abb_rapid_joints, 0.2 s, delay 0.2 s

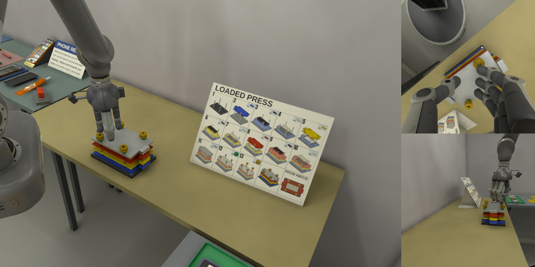R joints -55 28 -10 129 -1 25 -48, 359 292 144, 5 -1 -100, 13 99 0, 32, tips 0 -29 176, 30 26 178, 0 26 178, -30 26 178. Torso joints 856. Base. Camera 231 -630 794, 37 72 -58, 91 -41 7
MoveAbsJ [-54.7,28.2,-9.6,128.6,-1.0,25.4,-47.9], vmax, fine, tool0;
g_MoveTo 32.1;
Set_thumb [0.0,-28.9,175.7];
Set_index [30.3,26.4,178.3];
Set_middle [0.0,26.4,178.1];
Set_ring [-30.3,26.0,178.2];
Set_torso [855.9];
Set_base [0.0,0.0,0.0];

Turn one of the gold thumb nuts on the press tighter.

MoveAbsJ [-44.2,28.2,4.9,128.1,-14.3,24.2,-80.4], vmax, fine, tool0;
g_MoveTo 31.9;
Set_thumb [0.0,-29.0,176.3];
Set_index [30.3,27.0,178.4];
Set_middle [0.0,26.7,178.6];
Set_ring [-30.3,26.2,178.3];
